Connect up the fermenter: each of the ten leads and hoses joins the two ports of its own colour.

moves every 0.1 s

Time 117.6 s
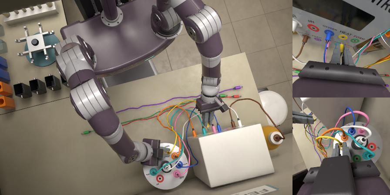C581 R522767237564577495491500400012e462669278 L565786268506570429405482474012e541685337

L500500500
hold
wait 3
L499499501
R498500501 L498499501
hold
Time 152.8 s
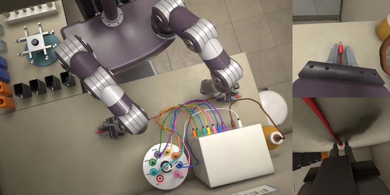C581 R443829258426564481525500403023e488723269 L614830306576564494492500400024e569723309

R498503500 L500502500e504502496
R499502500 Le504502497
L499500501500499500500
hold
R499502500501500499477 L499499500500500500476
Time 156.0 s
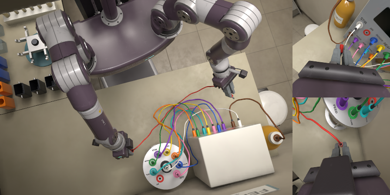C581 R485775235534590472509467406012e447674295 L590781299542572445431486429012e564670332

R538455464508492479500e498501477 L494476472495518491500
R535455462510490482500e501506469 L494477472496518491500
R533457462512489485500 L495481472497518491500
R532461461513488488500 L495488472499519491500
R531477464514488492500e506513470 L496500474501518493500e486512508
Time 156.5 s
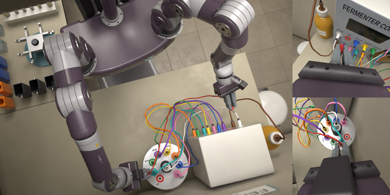C581 R503754216559581500521484404012e449678278 L588772284532563429410496456012e558668335

R530494468514487494500 L497510476503517495500
R527513478513488496500e511535464 L498519479502514497500e507521491
R519530491510491498500 L500525483501510499500
R512533501506495499500e508527483 L500525491500506500500e510525491
R507527504e505514492 L500519496e505521495
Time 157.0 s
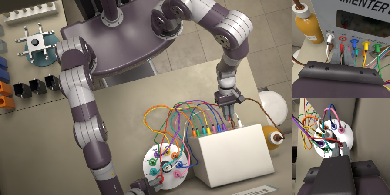C581 R514765209560577523536500407012e457697257 L587784274520564426403499474012e561679332

R503514503 L499510499
R500506502
Re500521503
Re500518503
Re499518503
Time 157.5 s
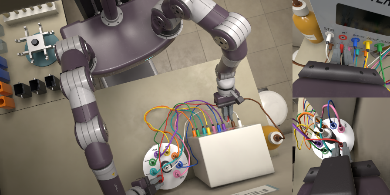C581 R514768209560577523536500407012e458698256 L587785274520564426404499474012e561682331

R500499501
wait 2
L500499500
R498503501 L501500495
R497507502 L502500489499501499500
R498508502 L502500489
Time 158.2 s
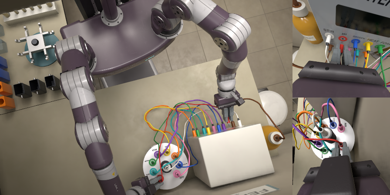C581 R514769209560577523536500407012e458698256 L588786272520564426403500474012e561683330

R499507501 L502499492500501500500
R499507501 L501499493
R499507501 L502498493
L501498496
R499503501500500500500
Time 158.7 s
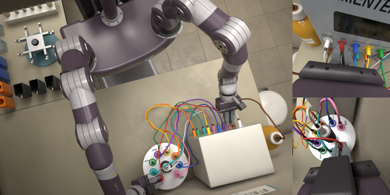C581 R514772209560576523536499407012e458700256 L589786268519564426403499475012e561683328

hold
hold
R500505500 L502499495498500499500
R500508500501500502500 L503499493
R500512499 L504499490498500498500
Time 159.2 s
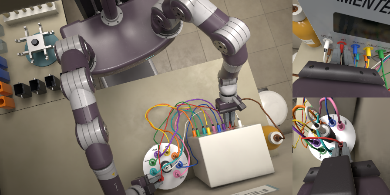C581 R514773209560576523536500407012e458702255 L589786268519564425403500475012e561684327

R500514498501500502500 L506498486498500498500
R500516498501500503500 L507498485497499498500
R500517497 L507498486
R501515498
hold
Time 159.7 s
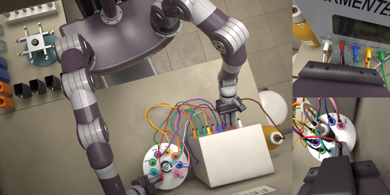C581 R514775209560576524536500407012e459705254 L589786266519563425403500475012e561685326

hold
R500508499500500502500 L505499491498499499500
R499503500500501501500 L502499496499499500500
R499500501499501500500 L500499500500499500500
R499497501499500500500 L499500503500500500500
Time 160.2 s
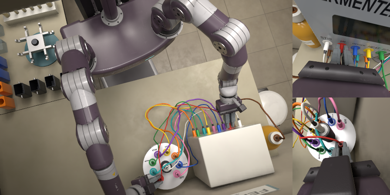C581 R514775209561576523536500407012e458702255 L589786266519564425403500475012e561684327

R499496501 L499500503500500500500
L499500503
hold
hold
R499498501500500500510 L499500502500500500510
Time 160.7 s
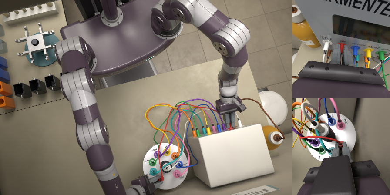C581 R514775209560577523536500407012e458701255 L589786266519563425403500475012e561684327

R498498500500500500506 L500499502500500500506
R495493500 L499495507
R491487499 L496490513
R484477498 L493483522
R476470500 L492475528
